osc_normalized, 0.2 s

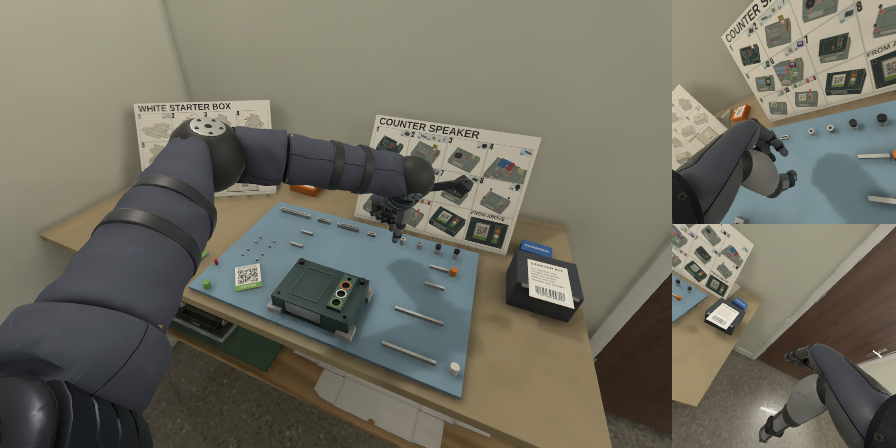R 500 -305 312, 0 0 -100, 100 0 0, 96, tips 15 -12 123, 21 106 124, 4 106 125, -13 107 122, -28 104 102. L 668 244 112, -1 1 -100, -80 -59 0, 12, tips 15 -28 124, 15 -66 126, 6 -43 74, -10 -40 66, -21 -39 59. Base. Head 33 37. Camera 123 47 558, 67 43 -60, 54 -84 0

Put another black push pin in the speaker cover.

[0.000, 0.000, 0.000, 0.000, 0.000, 0.000, -1.00, 0.000, 0.000, 0.000, 0.000, 0.000, 0.000, 0.000, 0.000, 0.000, 0.000, 0.000, 0.000, 0.000, 0.000, 0.000, 0.217, -0.184, -0.031, -0.009, 0.000, -0.068, 0.73, 0.000, 0.000, 0.000, 0.000, 0.000, 0.000, 0.000, 0.000, 0.000, 0.000, 0.000, 0.000, 0.000, 0.000, 0.000, 0.000, 0.000, 0.000, 0.000, 0.000]
